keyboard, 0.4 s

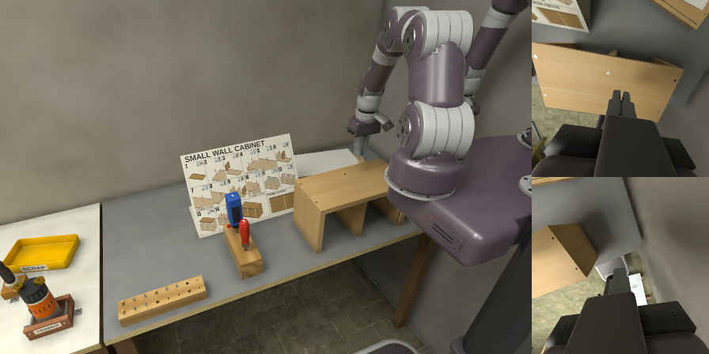R 608 537 999, -1 100 -1, 99 1 17, 0. L 308 575 968, -1 100 0, 93 1 36, 6. Base. Camera 1659, -1 57 82, 100 2 0

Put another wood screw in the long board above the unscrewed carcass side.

R> a3 r1 s1 L> a3 s1 x6 B 1 -35 0.0
